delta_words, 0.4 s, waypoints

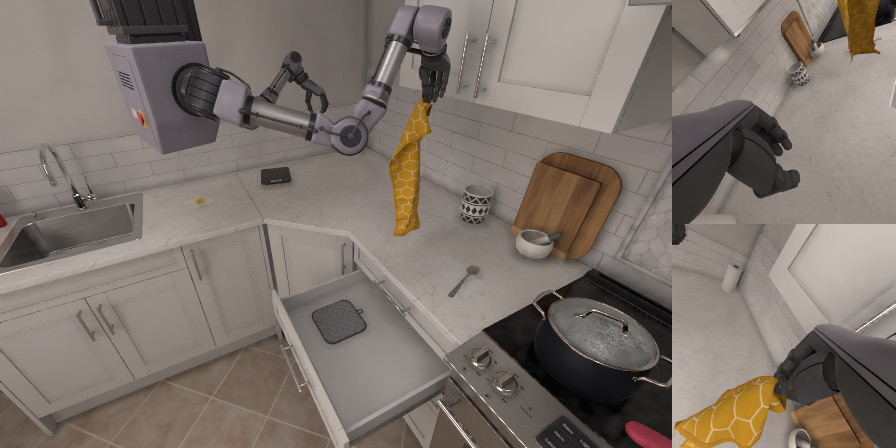R 262 198 1000, 3 100 8, 39 -8 92, 0, tips 14 43 124, 21 54 126, 5 48 126, -11 47 122, -28 49 109. L -98 345 1515, 0 100 0, -99 0 17, 28, tips 15 -26 124, 22 -68 125, 5 -69 125, -13 -69 122, -33 -69 109. Base. Camera 1052, -1 53 85, 100 3 0

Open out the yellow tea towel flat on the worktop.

R right 10 near 35 cw 1t503521491i499486494m500493496r499501500l500500500 L right 0 open 1t500500500i500500500m500500500r500500500l500500500 B502517512
